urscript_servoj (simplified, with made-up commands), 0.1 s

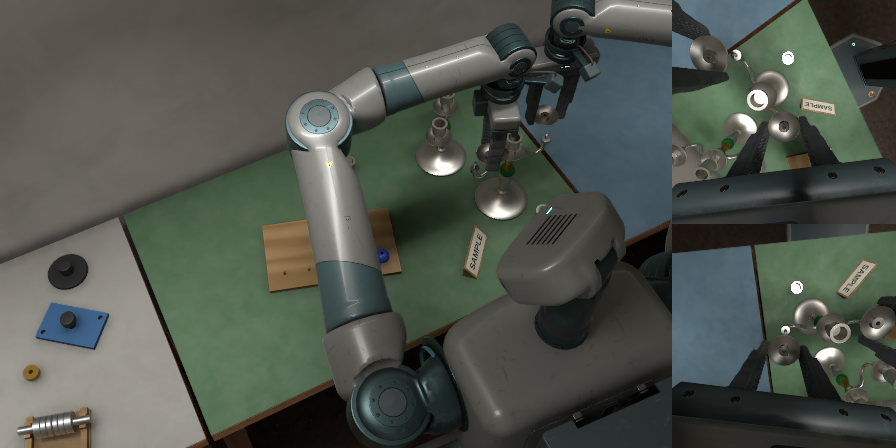R joints 114 55 -102 112 -75 92 -114, 542 -312 202, 1 0 -100, 17 98 0, 51. L joints 105 -5 -88 87 105 -91 -17, 501 -169 203, 0 0 -100, -94 34 0, 51. Torso joints 684. Base. Camera -280 407 1388, 53 -17 -83, -38 -92 -5
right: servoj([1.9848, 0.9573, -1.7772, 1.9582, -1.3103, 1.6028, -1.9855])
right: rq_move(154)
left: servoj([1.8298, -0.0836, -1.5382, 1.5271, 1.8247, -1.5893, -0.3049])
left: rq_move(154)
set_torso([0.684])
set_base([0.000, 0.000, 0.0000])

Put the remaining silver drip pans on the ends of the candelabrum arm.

right: servoj([1.9878, 0.9789, -1.7730, 2.0161, -1.3087, 1.6004, -1.9486])
right: rq_move(174)
left: servoj([1.8212, -0.0485, -1.5418, 1.5540, 1.8180, -1.5886, -0.3095])
left: rq_move(173)
set_base([0.000, 0.000, -0.0002])
